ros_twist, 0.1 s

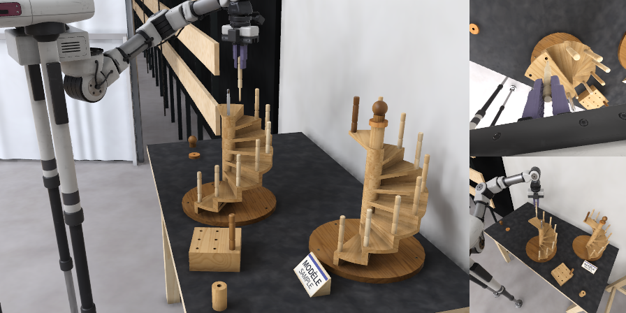R 676 -232 439, 0 0 -100, 39 -92 0, 12. Base. Camera -178 -1591 746, 49 80 -36, 85 -52 0

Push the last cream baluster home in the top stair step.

twist: {linear: {x: -0.001, y: 0.001, z: -0.007}, angular: {x: 0.00, y: 0.00, z: 0.00}}
gripper: {position: 0.000}
cmd_vel: {linear: {x: 0.000, y: 0.000}, angular: {z: 0.00}}
